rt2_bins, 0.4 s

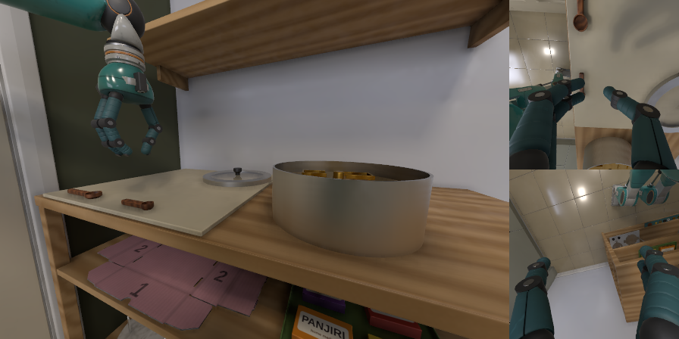R 247 -363 221, 0 1 -100, 0 100 1, 126, tips 0 -75 146, 12 74 147, -12 74 147. L 315 443 115, -1 -1 -100, 98 21 -1, 27, tips 0 22 146, 12 -22 147, -12 -21 146. Base. Head 34 9. Camera 168 52 121, 82 56 -15, 57 -83 0

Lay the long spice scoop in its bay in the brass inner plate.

0 128 128 128 128 128 128 0 128 128 128 128 128 128 128 128 128 96 197 127 128 126 127 201 128 128 128 128 128 128 128 128 128 128 128 128 128 128
